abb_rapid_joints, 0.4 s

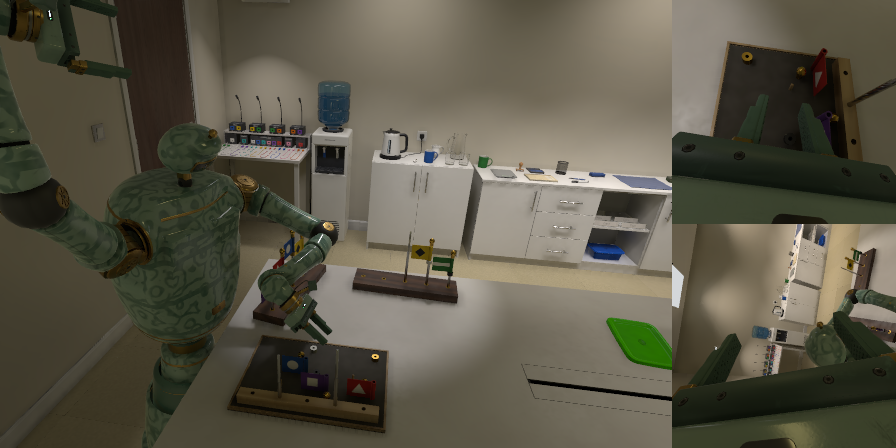R joints 153 42 -35 62 -94 126 -154, 207 -246 894, 25 95 -21, 46 -31 -84, 110. L joints 75 19 -100 115 60 -124 -30, 486 60 133, 74 13 -66, 17 -98 0, 37. Torso joints 309. Base. Camera 901 -795 901, -38 83 -40, 90 43 3
T_ROB_R: MoveAbsJ [153.2,41.8,-35.3,61.6,-94.3,126.5,-154.4], vmax, fine, tool0;
T_ROB_R: g_MoveTo 110.0;
T_ROB_L: MoveAbsJ [75.3,19.5,-99.9,114.6,59.8,-123.8,-29.8], vmax, fine, tool0;
T_ROB_L: g_MoveTo 36.6;
Set_torso [309.2];
Set_base [0.0,0.0,0.0];

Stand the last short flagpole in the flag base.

T_ROB_L: MoveAbsJ [73.3,12.7,-100.8,114.5,59.9,-127.4,-28.4], vmax, fine, tool0;
